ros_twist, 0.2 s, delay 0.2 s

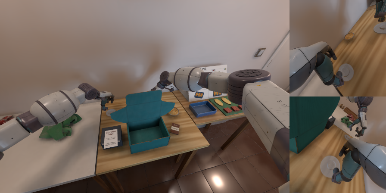R 773 -145 68, -1 -1 -100, -10 100 -1, 33, tips 24 21 138, 24 95 139, 9 54 93. L 798 195 75, 0 -2 -100, -91 41 -1, 33, tips 23 -21 138, 24 -95 139, 8 -54 93. Base. Head -7 39. Camera 137 -11 682, 77 -9 -63, -12 -99 0

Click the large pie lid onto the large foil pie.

right_twist: {linear: {x: -0.022, y: -0.003, z: -0.092}, angular: {x: 0.00, y: 0.00, z: 0.00}}
right_gripper: {position: 0.033}
right_thumb: {thumb_x: 0.000, thumb_y: 0.000, thumb_z: 0.000}
right_index: {index_x: 0.000, index_y: 0.000, index_z: 0.000}
right_middle: {middle_x: 0.000, middle_y: 0.000, middle_z: 0.000}
left_twist: {linear: {x: 0.000, y: 0.000, z: 0.000}, angular: {x: 0.00, y: 0.00, z: 0.00}}
left_gripper: {position: 0.033}
left_thumb: {thumb_x: 0.000, thumb_y: 0.000, thumb_z: 0.000}
left_index: {index_x: 0.000, index_y: 0.000, index_z: 0.000}
left_middle: {middle_x: 0.000, middle_y: 0.000, middle_z: 0.000}
cmd_vel: {linear: {x: 0.000, y: 0.000}, angular: {z: 0.00}}
head: {pan: 0.00, tilt: 0.00}
